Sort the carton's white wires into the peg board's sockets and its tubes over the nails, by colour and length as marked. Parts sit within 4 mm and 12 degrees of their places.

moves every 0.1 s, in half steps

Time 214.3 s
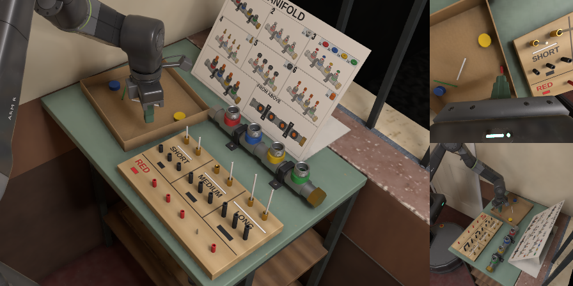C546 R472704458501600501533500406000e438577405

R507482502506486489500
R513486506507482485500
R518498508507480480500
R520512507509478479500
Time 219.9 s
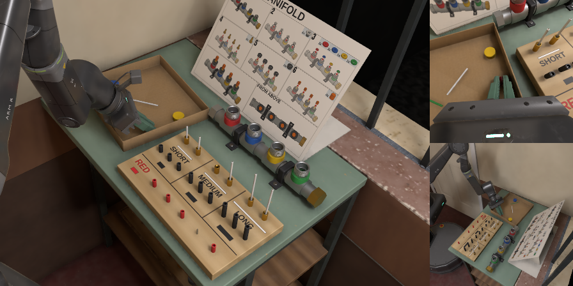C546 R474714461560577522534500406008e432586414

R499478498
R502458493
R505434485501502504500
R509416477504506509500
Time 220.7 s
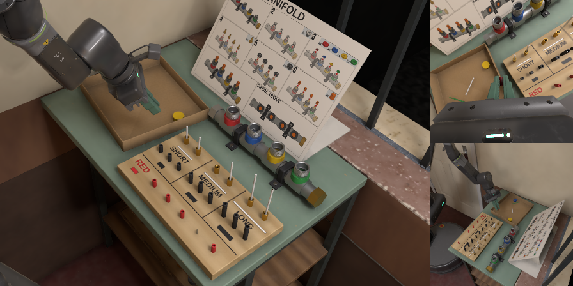C546 R477688452545587520520512403008e431564393

R518458452509518529500
R519464450506518528500
R521468447506518528500
R519470443507518529500
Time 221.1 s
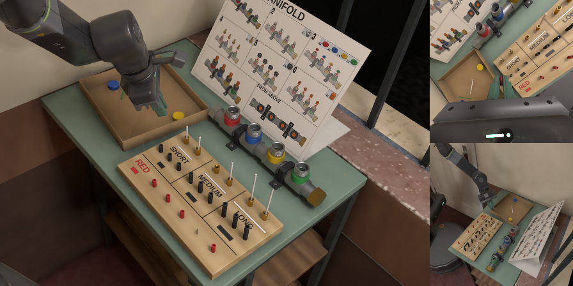C546 R482681441528594521503521402008e433556381

R521474436507518529500
R524480433508518531500
R525484431508518531500
R525488431508518531500
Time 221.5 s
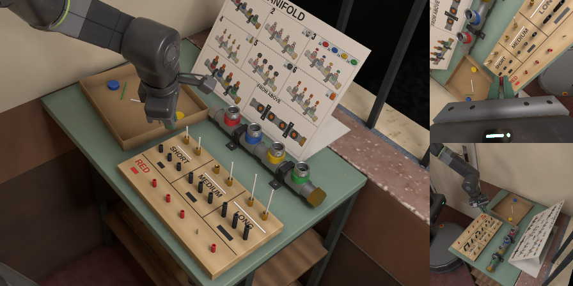C546 R487677426509596525484526405008e437551369

R523494431508520531500
R523500431508520531500
R524504433508518531500
R524506433508518531500
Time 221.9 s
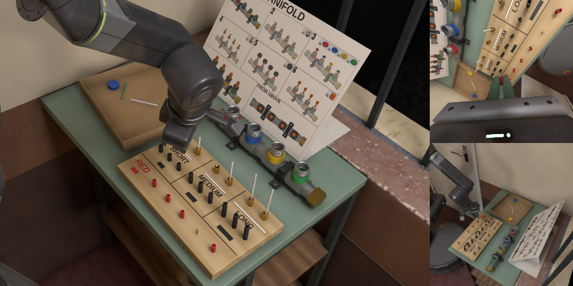C546 R493677411490594531464526410008e446551361

R523512436508518531500
R521518438508518531500
R520522441510518531500
R519526443510518531500
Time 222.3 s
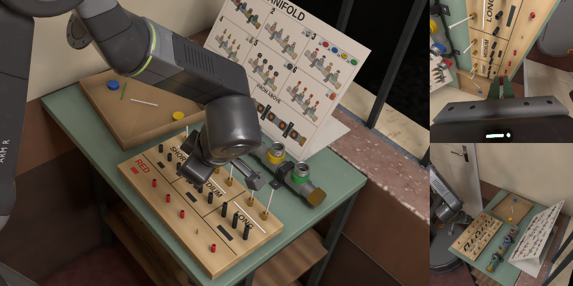C546 R498681398473587541446521418008e459554357

R517530449508518531500
R515536454508518531500
R512540459508518531500
R510542464510518531500
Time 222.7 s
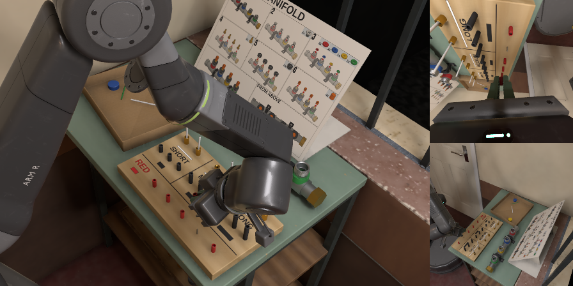C546 R502689388459576551431511428008e476563353

R508546471509518529500
R506550476506518528500
R502548484506514521500
R499542492504508511500
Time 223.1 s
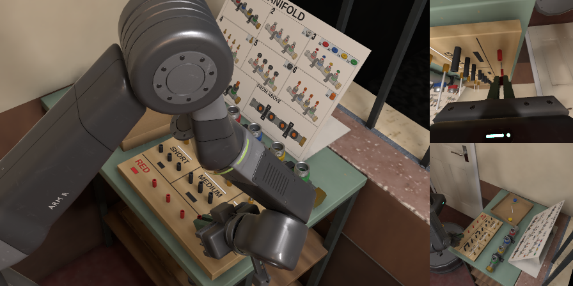C546 R503700384452564560422501437008e491575349

R497524497
R497506499
hold
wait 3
R496498501
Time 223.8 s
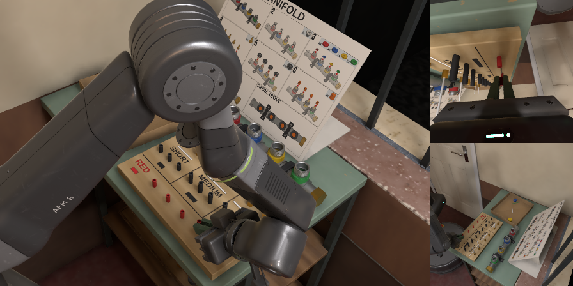C546 R503702384452564560422501437008e494578349

hold
hold
hold
R496504500
R496508500
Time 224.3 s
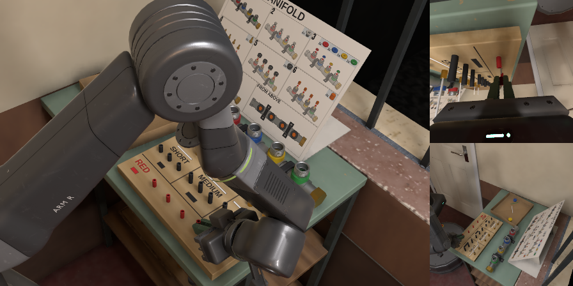C546 R503703384452564560422501437008e494578350

R496510501
R498512501
R497514499
R497516499
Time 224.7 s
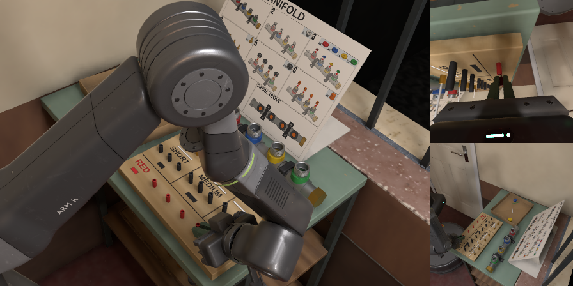C546 R503706384452564560422500437008e496580350

R498514501
R498510501500500500511
R497504499
hold
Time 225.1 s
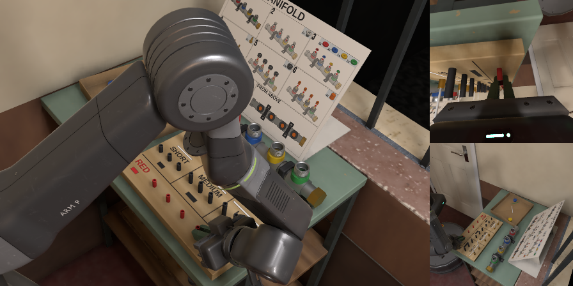C546 R503708384452564560422500437017e497582351

hold
R499496498
R505480492
R510460488
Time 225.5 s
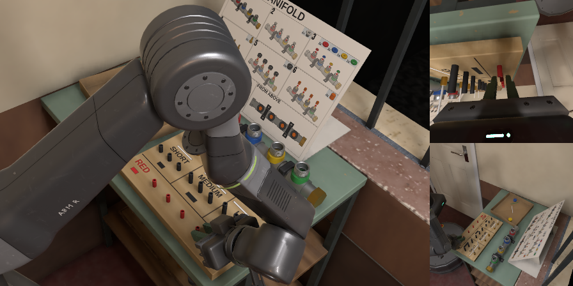C546 R504705383452564560422500438019e497581350

R512438491496498495500
R511422502491494488500
R503424525488490481500
R494436545484488474500
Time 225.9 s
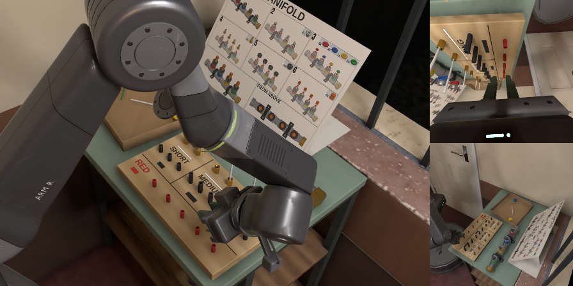C546 R506690386457573553426504433019e484569350

R482448565480486471500
R474458578480486471496
R471468588483486472500
R468474591484488474500
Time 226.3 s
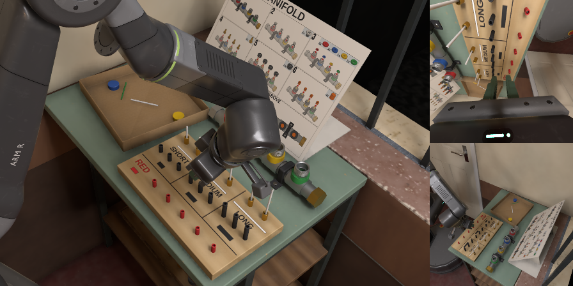C546 R501681404470588537435509425015e465558359

R465482593484490476500
R462488596487490477500
R462494596487490477500
R461498594487490477500
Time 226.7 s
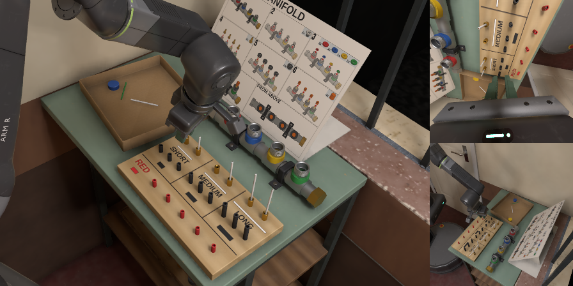C546 R492680425483596524443511419015e452556370

R461502594488490479500
R461506594488490479500
R461510594488490479500
R458514593488490479500
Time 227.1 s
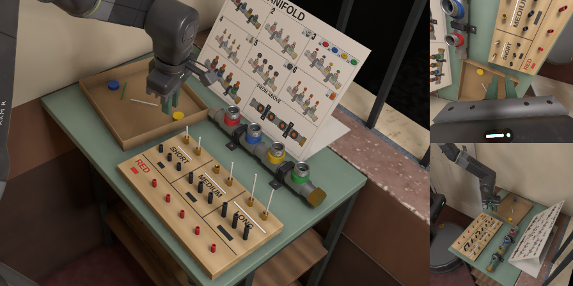C546 R485681444496599514450510414015e443560383

R459518590486490480500
R461522590485490478500
R463528589487490477500
R463534587486488475500
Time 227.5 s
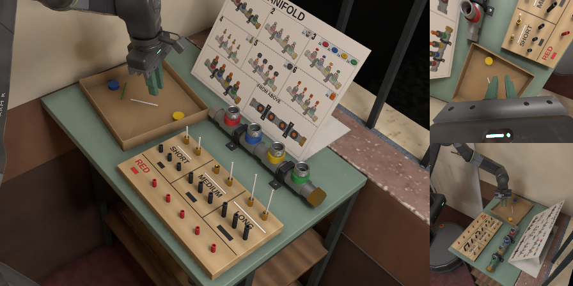C546 R475687467514599502460507409015e435570399

R463542583486488473500
R465550577484488474500
R472556566483486472500
R479560551483486472500
